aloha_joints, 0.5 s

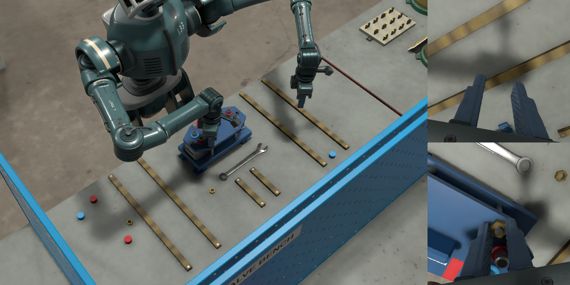R joints 86 18 -94 110 -96 86 49, 359 -8 950, 0 0 -100, 68 -73 0, 17. L joints 113 65 -124 105 96 -75 86, 432 346 962, 0 0 -100, 76 -65 0, 31. Torso joints 428. Base. Camera 1197 -698 2364, -47 39 -80, 64 77 0
[1.967, 1.135, -2.172, 1.839, 1.671, -1.303, 1.498, 0.28, 1.500, 0.322, -1.643, 1.925, -1.671, 1.504, 0.856, 0.15, 0.428, 0.000, 0.000, 0.000]

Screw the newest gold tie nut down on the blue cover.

[1.967, 1.135, -2.172, 1.839, 1.671, -1.302, 1.499, 0.28, 1.457, 0.321, -1.600, 1.922, -1.698, 1.550, 1.943, 0.00, 0.428, 0.000, 0.000, 0.000]
